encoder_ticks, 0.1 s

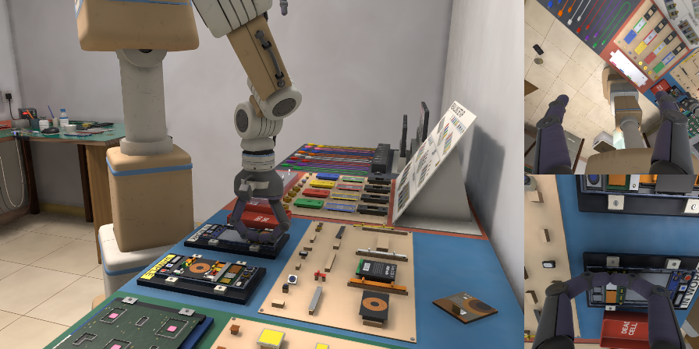R joints -5 60 -50 106 -41 -42 -38, 134 -379 816, 0 0 -100, -73 69 0, 0, tips 0 -10 128, 0 5 129. L joints 133 1 -116 81 -73 47 -103, 396 99 1287, 0 0 -100, 0 -100 0, 126, tips 0 75 146, 0 -74 147. Torso joints 685. Base. Camera -168 -1044 1145, 41 88 -26, 91 -42 0
1987,2735,1479,3252,1587,1570,1616,0,0,-10,128,0,5,129,3566,2061,728,2971,1213,2577,872,126,0,75,146,0,-74,147,685,0,0,2048

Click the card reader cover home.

1986,2723,1474,3228,1606,1575,1594,0,0,1,122,0,-9,119,3566,2058,727,2968,1213,2579,871,126,0,75,146,0,-74,147,685,0,0,2048
